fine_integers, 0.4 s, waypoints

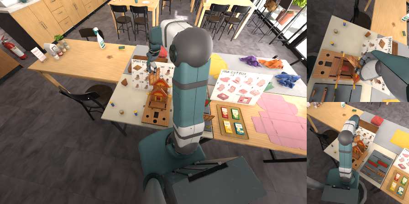R 519 -25 363, -49 -33 -81, 69 43 -59, 1, tips 20 58 115, 22 73 99, 5 75 105. Base. Head -17 58. Camera 5 153 864, 51 -15 -85, -29 -96 0
51857,-2529,36346,-13219,-24056,7895,81,1956,5841,11543,2241,7319,9868,500,7525,10496,0,0,0,-2960,10122

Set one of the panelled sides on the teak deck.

52462,-1955,26526,-11710,-25257,8199,0,2307,7647,10098,2231,7003,9913,493,7206,10541,-3,0,2,-2965,10122
